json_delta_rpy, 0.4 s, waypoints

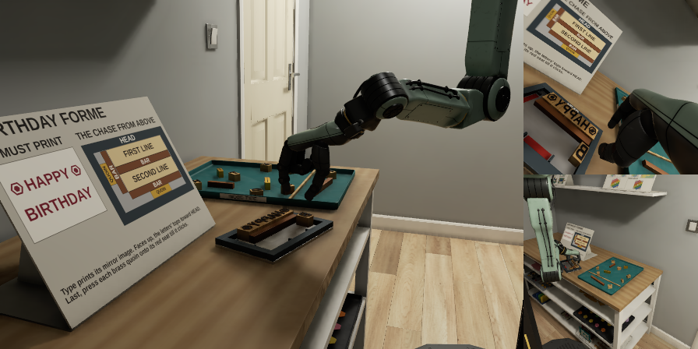R 380 333 74, 20 -1 -98, 98 0 20, 20, tips 20 29 149, 20 83 150, 8 53 84, -13 50 74. Base. Camera -53 1205 349, 50 -83 -24, -86 -51 0

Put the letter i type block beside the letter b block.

{"arm": {"position": {"x": 121.7, "y": -106.0, "z": 3.8}, "rotation": {"roll": 0.2, "pitch": 3.6, "yaw": 26.9}, "thumb": {"thumb_x": -0.2, "thumb_y": 0.4, "thumb_z": 0.0}, "index": {"index_x": -0.1, "index_y": -0.2, "index_z": -0.1}, "middle": {"middle_x": 0.0, "middle_y": -1.0, "middle_z": 5.0}, "ring": {"ring_x": 0.0, "ring_y": -2.0, "ring_z": 5.0}}}
